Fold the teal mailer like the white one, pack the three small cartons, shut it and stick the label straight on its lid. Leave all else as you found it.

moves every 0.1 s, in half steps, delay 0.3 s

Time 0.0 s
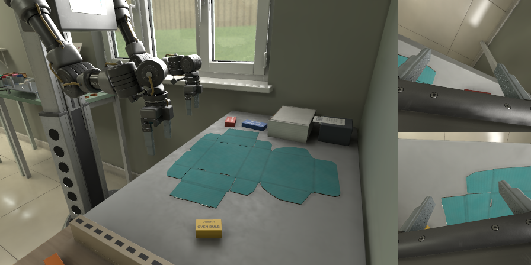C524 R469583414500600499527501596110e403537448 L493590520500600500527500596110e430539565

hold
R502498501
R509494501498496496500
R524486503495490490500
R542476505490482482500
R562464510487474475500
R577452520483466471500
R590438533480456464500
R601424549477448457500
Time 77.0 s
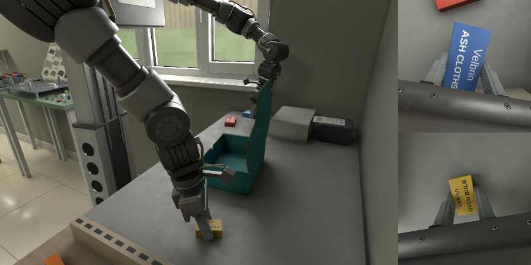C524 R502609354526597498495500400033e452490338 L565594514483597514574503567053e549490543

L451496385484618492500e509490433
L452500388487618490500e505490423
L452500388491616488500e502490414
L452498388494614487500e496492408
L450498387496616483500e491492398
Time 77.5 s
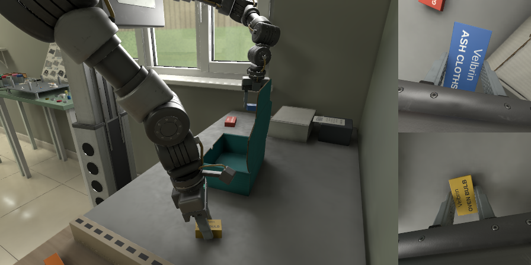C524 R502609354526597498495500400033e452490338 L557582494497600506597504478053e553481542

L452498388501616479500e484490393
L452500388505618477500e474488383
L454498389508612476500e466484380
L452498388508594479500
L454502389509574482500
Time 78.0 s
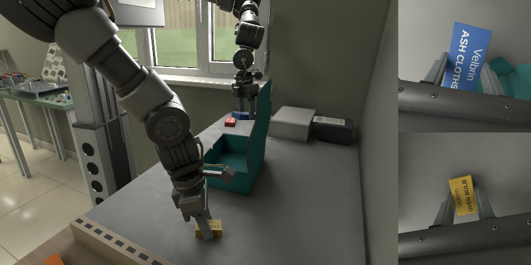C524 R502609354526597498495500400033e452490338 L545582466513599497533493406053e551479518

L461526403506542490500
L473556422502518497500e441560440
L488586455e448586477
L499606483e452600501
L504600500498498499500e458590511
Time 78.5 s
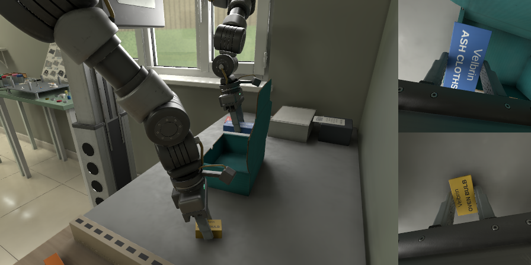C524 R502609354526597498495500400033e452490338 L534583439523597490461500408053e540478489

L504580505e464574516
L501548503e476544511
L501526503
hold
L501502503
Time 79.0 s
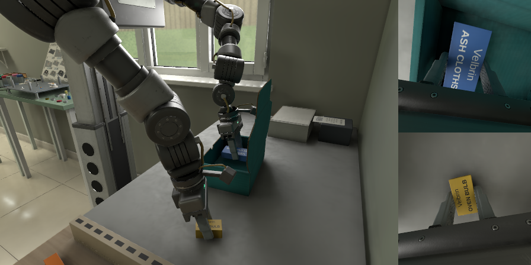C524 R502609354526597498495500400033e452490338 L533605433523597490460500408053e528499487

hold
hold
hold
L500502500500500500510
hold
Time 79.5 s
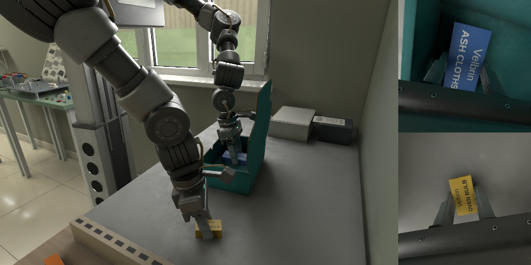C524 R502609354526597498495500400033e452490338 L533608433524597490460500408053e526502488

hold
hold
R500486500 L500482500
R500460500 L500450500
R500426500500504500500 L502410504500498500500
R500396500500510500500e483428466 L504380509502494501500
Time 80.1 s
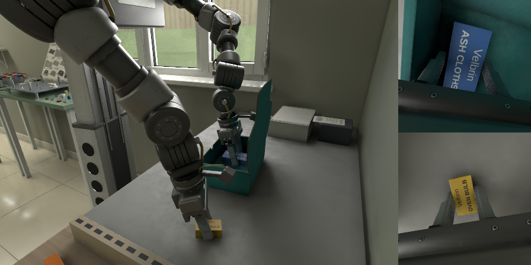C524 R502609354526597498495500400033e452490338 L533609433524597490460500408063e526502488

R505388515502516501500 L513384536502476504507
R514400542501522503500 L526420580506448506500
R525432574501524503500 L542458618508428505500e545472556
R537464603499526502500 L548482636510420504500e544460554
R541490620500526500500 L551492642509418501500e542452550
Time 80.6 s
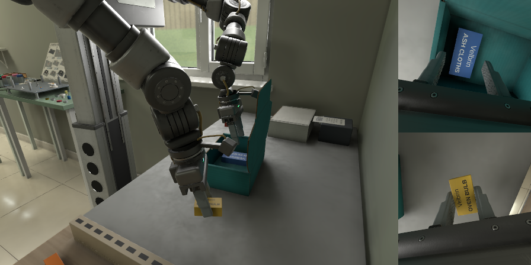C524 R502591354526596497489500401033e449477332 L534587435523597491466500406063e536490492

R542500622500526500500 L545496643511418497500e535456550
R540500621500524500500 L531496644513418494500e529468551
R537500619500522500500 L509500645512420491500e524474548
R536512612500516500500 L493502648513420487500e518488547
R535536595 L484504648515422483500e515490544
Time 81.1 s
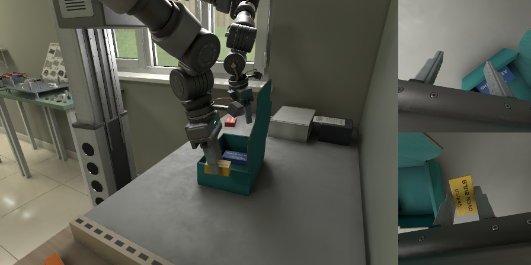C524 R510582378525597492468500405033e466478340 L545581467521597512529506405070e547481506

R529570567 L477506646514422481500e511502547
R517600529 L477506643516424477500e510500541
R507608504 L477518639513436480500e506512551
R501592494 L481538622508462486500e500530564
R499562497501500498500 L483558591506484494500e491552563
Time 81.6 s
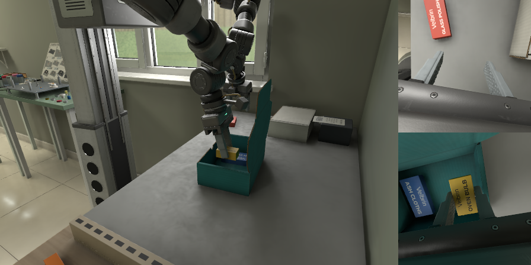C524 R519588403523597488458499409033e484487362 L544582502516592535583507445070e552477518

R500536500 L492570551503494499500
R500516500 L499556513
L500532500
hold
hold
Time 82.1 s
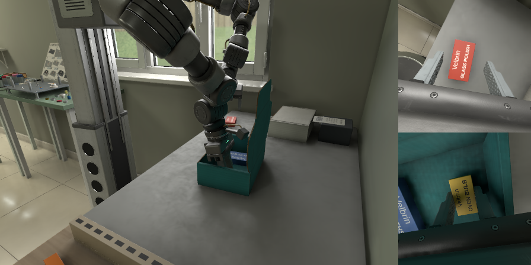C524 R520608404523597489458500409033e482499369 L539592529512588545596500474070e551485531

hold
R498502499501500503510 L501518498
R498496499 L501536498498500499497
R498468499 L501548498e481540500
R499430497 L501548498e480544506
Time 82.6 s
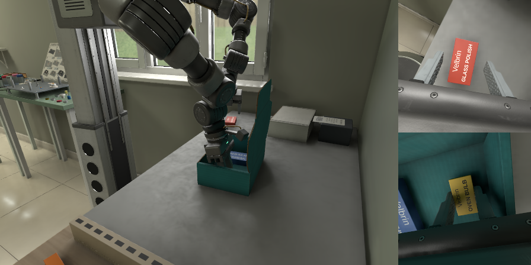C524 R520608404524596489458500409033e482500369 L539596529512588545596500474070e550488531

R498390496 L500540500500500500497e481538504
R487372490499496502497 L500528500
R460384461497474508500 L500514500500500500497
R431408429494450517500
R408432405493434522497e440416406 L498500499501500498497
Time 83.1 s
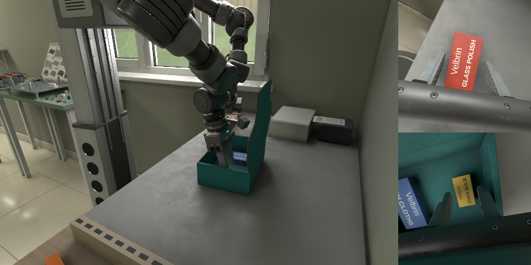C524 R520596403523597489458500409043e483493364 L540606528512588545597500474065e546497531

R405442403496432521500e427422410
R417456418498442518497 L498498499498500499497
R438468440499456513500
R467482470499476509497 L502500501500500500497
L502502501
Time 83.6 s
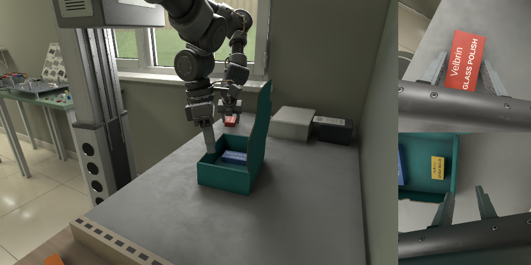C524 R504574387515599493496494400037e473472344 L539608528512588546597500474059e545499530

R500500500501498503497 L500502500500500500497
hold
R500500500500500500500 L500500500500500500497
hold
L500498500500500500497
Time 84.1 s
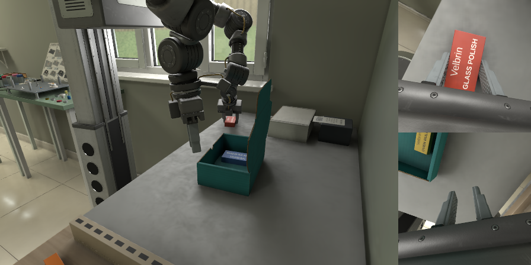C524 R496570379510599496517494402028e465467337 L540608528513588545597500474050e545499530

L500482500
L500454500
L500418500498510503500
L498388499494526506500
L490386478492540509500e535412515
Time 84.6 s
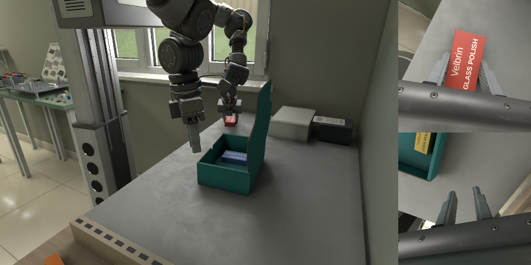C524 R496570379510599496517494402028e465467337 L540607528513588545597500474048e545498531

L478410441489550510500e523428470
L463444404489558510500e510448416
L454474384492560509500e493478390
L453492372493560507500e480496381
R499500497 L451498371492558505500
